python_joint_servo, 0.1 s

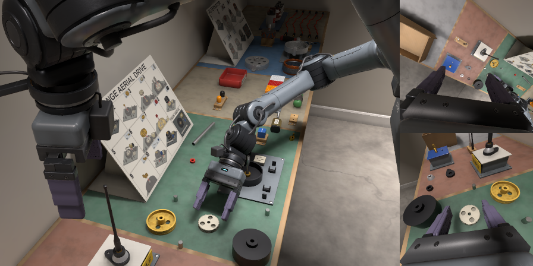R joints 47 36 -76 99 -32 -2 -131, 458 44 51, 14 82 -55, 98 -17 0, 70. L joints 144 -9 128 85 71 49 43, 525 392 436, 11 -5 -99, 33 -94 8, 94. Torso joints 538. Base. Camera 259 680 750, 28 -78 -57, -95 -33 -1
right.servo_j([0.825, 0.635, -1.322, 1.728, -0.558, -0.029, -2.295])
right.gripper.move(0.070)
left.servo_j([2.522, -0.154, 2.233, 1.484, 1.239, 0.851, 0.747])
left.gripper.move(0.094)
torso.move(0.538)
base.move(0.000, 0.000, 0.000)

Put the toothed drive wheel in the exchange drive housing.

right.servo_j([0.807, 0.603, -1.339, 1.669, -0.533, -0.016, -2.333])
